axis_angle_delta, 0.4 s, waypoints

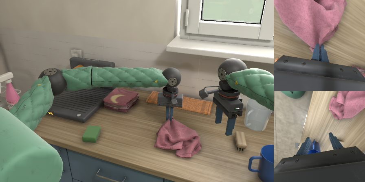R 674 -341 207, 0 0 -100, 80 59 0, 62. L 849 -90 69, 0 0 -100, -25 97 0, 4. Camera -114 -372 744, 80 37 -47, 41 -91 -2

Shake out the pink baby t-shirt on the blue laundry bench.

right position: -0.2 3.4 -1.3; rotation: 0.01 0.01 -1.00 13.1; gripper: 5.6
left position: -0.3 4.1 -0.1; rotation: 0.01 0.00 1.00 16.6; gripper: 0.1
